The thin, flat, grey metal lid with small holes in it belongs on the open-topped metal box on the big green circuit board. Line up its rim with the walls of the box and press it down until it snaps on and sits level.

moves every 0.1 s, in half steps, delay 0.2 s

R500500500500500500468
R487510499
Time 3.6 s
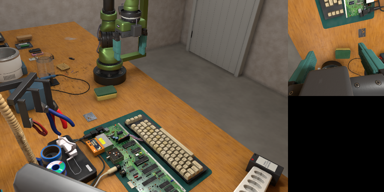C534 R494599463500600500418500443094e468536536

R469524495
R449542492
R432560490
R424570489
R425574490
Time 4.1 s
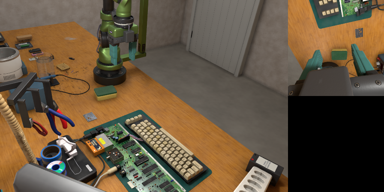C534 R486606461500600500418500443062e468536536

R427578490
R432582490
R438586491
R444590492
R452594493
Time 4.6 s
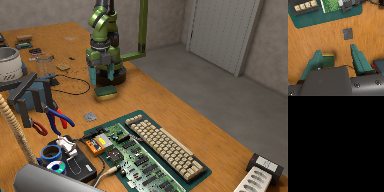C534 R467627458500600500418500443062e467536530

R460598495
R473590496
R484578497
R492558498
R496536500
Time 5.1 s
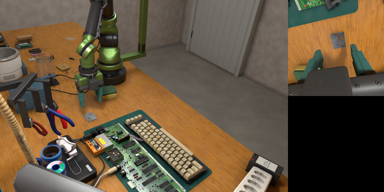C534 R457652457500600501418500443062e467540514

R500518500
hold
R500500500500498500500
hold
hold
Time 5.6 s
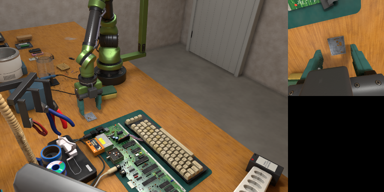C534 R456659457500600500418500443062e467543508

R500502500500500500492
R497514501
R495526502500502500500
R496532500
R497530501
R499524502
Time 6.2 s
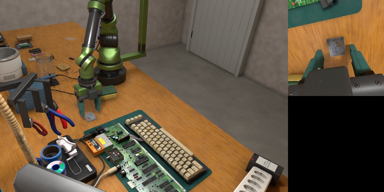C534 R455661457500600500418500443054e467544506

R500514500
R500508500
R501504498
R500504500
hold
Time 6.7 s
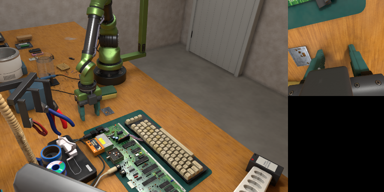C534 R455667457500600500418500443054e466546502

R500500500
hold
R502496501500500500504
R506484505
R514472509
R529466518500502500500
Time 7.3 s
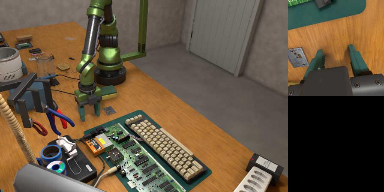C534 R455667457500600500418500443054e466546501

R544470529
R552482535500502500500
R556496537500502500500
R553510533
R542520528500502500500
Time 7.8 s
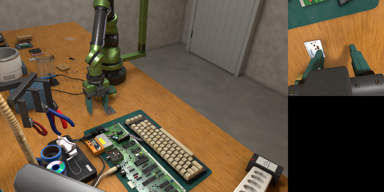C534 R464660463500600500417500444058e470542511

R528524520
R515526509
R507522503
R502514501
R500508500
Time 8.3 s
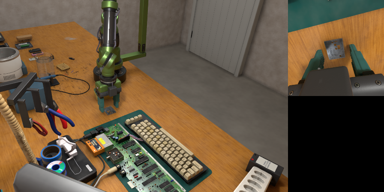C534 R473665469500600500416500445058e473542512

R500506500
hold
hold
hold
R498500499500500500460
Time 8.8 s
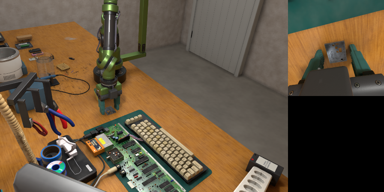C534 R474667470500600500416500445058e474543509

R498500499500500500460
R500500500500500500460
R500500500500500500460
R500500500500500500460
hold
R501488498
R501468494
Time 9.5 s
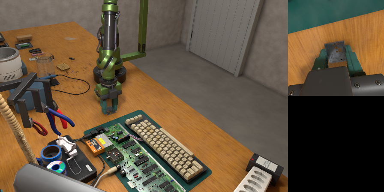C534 R474667469500600500416500445040e473543509

R504446478
R508432453500498500500
R512434431
R514448414500498500500
R516464404500496500500
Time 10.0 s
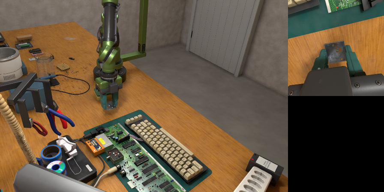C534 R475655462500600500417500444040e473540515

R516472399
R517480398500498500500
R517488398500498500500
R518494396498496499500
R516500395
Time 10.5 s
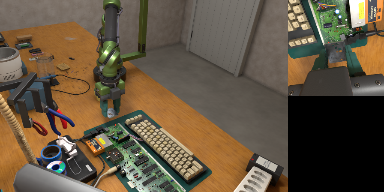C534 R479647436500600501418500442040e475546503

R516506395498498499500
R516514395498498499500
R514522407498498499500
R512532426498498499500
R508532451
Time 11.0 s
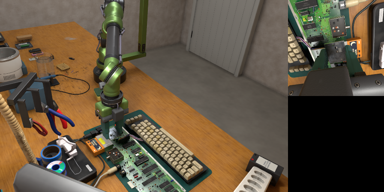C534 R483648409500600501420501441040e478562484

R503528475
R502518490
hold
R501502498
hold
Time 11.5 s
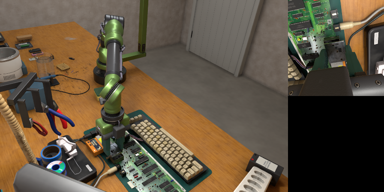C534 R485655400500600500420500440040e479576474

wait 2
R503510508
R506520516
R507522514
R502520505
R499516502500502500500
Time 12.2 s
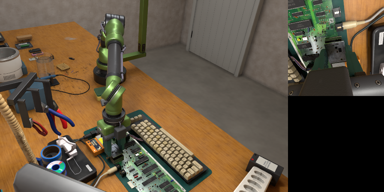C534 R486658402500600500420500440040e479575475

R500514500
R500512500
R499512502
R499512502
R499518502
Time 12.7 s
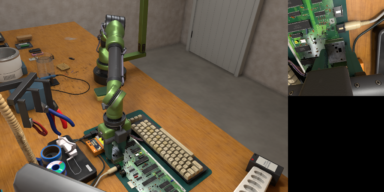C534 R486662402500600500420500441040e480576475

R498522504
R498526504
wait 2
R499514502
R499504502502500501516
R500502500
hold
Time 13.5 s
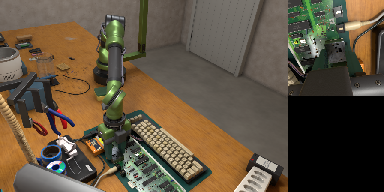C534 R486662402500600500420500441040e480576474

hold
hold
hold
R500498500
R500486500
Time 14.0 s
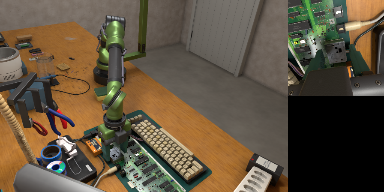C534 R486662402500600500420500441056e480576474

R500466500
R500438500
R500418500
R500414500
R500422500
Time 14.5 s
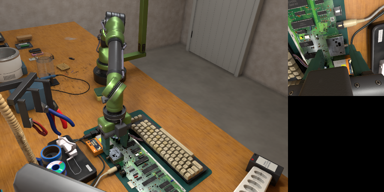C534 R486653402500600500420500441056e480573476

R499442502
R499464502
R500484500
hold
hold
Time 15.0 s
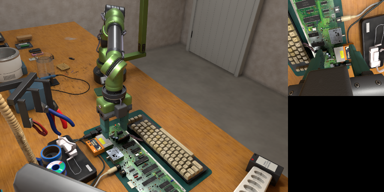C534 R486637402500600500420500441056e479568479

hold
hold
R500500500
hold
hold
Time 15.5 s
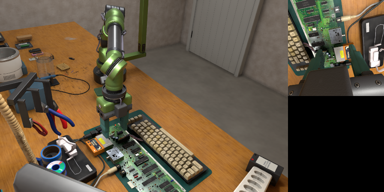C534 R486637402500600500420500441056e479568479

hold
hold
hold
hold
hold
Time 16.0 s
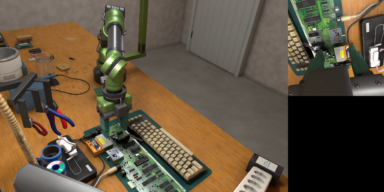C534 R486637402500600500420500441056e479568479

done
